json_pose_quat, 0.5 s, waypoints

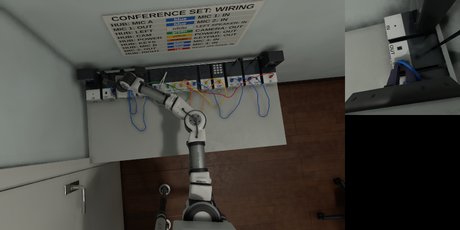R 775 434 53, -3 49 -87, 99 14 4, 15. Base. Camera 489 109 1319, 13 1 -99, 4 -100 0
{"arm": {"position": [0.775, 0.434, 0.053], "rotation": [0.178, -0.632, -0.732, -0.181], "gripper": 0.015}, "base": [0.000, 0.000, 0.000]}

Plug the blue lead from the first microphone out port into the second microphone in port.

{"arm": {"position": [0.777, 0.432, 0.033], "rotation": [0.173, -0.635, -0.732, -0.175], "gripper": 0.000}}
